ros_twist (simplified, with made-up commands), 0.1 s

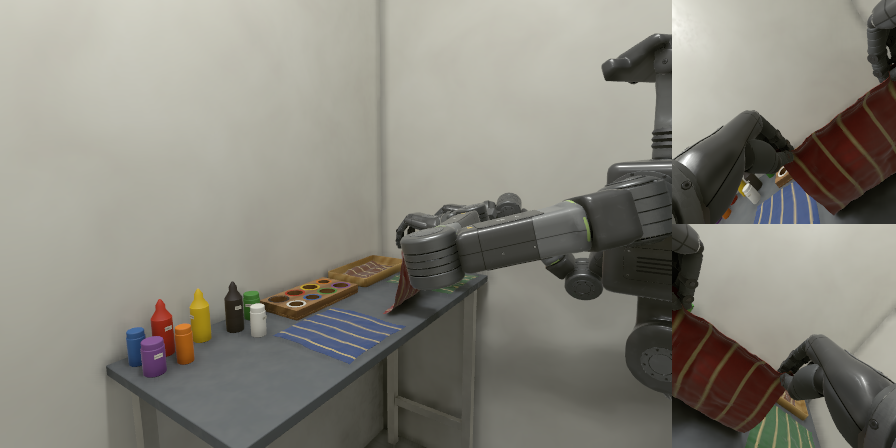R 563 -83 213, 61 17 -78, 75 21 63, 0, tips 10 49 120, 18 54 125, 3 56 126, -13 48 122, -27 51 109. L 541 110 214, 63 -2 -77, -77 1 -63, 0, tips 16 -42 125, 22 -51 126, 2 -47 124, -12 -47 121, -28 -49 109. Base. Camera -106 1029 448, 70 -70 -16, -71 -71 -3

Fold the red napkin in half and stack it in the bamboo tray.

right_twist: {linear: {x: 0.050, y: -0.016, z: 0.103}, angular: {x: -0.05, y: 0.17, z: 0.02}}
right_gripper: {position: 0.000}
right_thumb: {thumb_x: 0.000, thumb_y: 0.000, thumb_z: 0.000}
right_index: {index_x: 0.000, index_y: 0.000, index_z: 0.000}
right_middle: {middle_x: 0.000, middle_y: 0.000, middle_z: 0.000}
right_ring: {ring_x: 0.000, ring_y: 0.000, ring_z: 0.000}
right_little: {little_x: 0.000, little_y: 0.000, little_z: 0.000}
left_twist: {linear: {x: 0.040, y: -0.017, z: 0.102}, angular: {x: -0.03, y: 0.20, z: 0.00}}
left_gripper: {position: 0.000}
left_thumb: {thumb_x: 0.000, thumb_y: 0.000, thumb_z: 0.000}
left_index: {index_x: 0.000, index_y: 0.000, index_z: 0.000}
left_middle: {middle_x: 0.000, middle_y: 0.000, middle_z: 0.000}
left_ring: {ring_x: 0.000, ring_y: 0.000, ring_z: 0.000}
left_little: {little_x: 0.000, little_y: 0.000, little_z: 0.000}
cmd_vel: {linear: {x: 0.000, y: 0.000}, angular: {z: 0.00}}
